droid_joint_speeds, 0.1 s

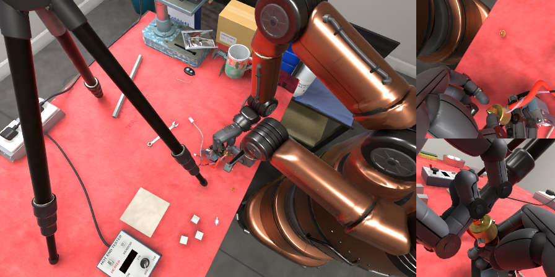R joints 106 47 0 126 -81 -69 26, 121 -476 814, 59 19 -79, 61 -74 28, 0, tips 12 45 101, 17 31 100, 4 29 98, -8 37 47. L joints -53 106 65 55 104 -70 15, 110 -451 860, -13 -69 -71, 7 -72 69, 7, tips 15 -25 90, 15 -53 92, 5 -36 62, -8 -34 56. Torso joints 141. Camera 358 -435 1466, -38 -15 -91, -49 87 6

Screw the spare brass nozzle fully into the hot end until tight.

[0.00, 0.00, 0.00, 0.00, 0.00, 0.00, 0.00, 1.00, 0.000, 0.000, 0.000, 0.000, 0.000, 0.000, 0.000, 0.000, 0.000, 0.000, 0.000, 0.000, 0.00, 0.00, 0.00, 0.00, 0.00, 0.00, 0.00, 0.91, 0.000, 0.000, 0.000, 0.000, 0.000, 0.000, 0.000, 0.000, 0.000, 0.000, 0.000, 0.000, 0.000]
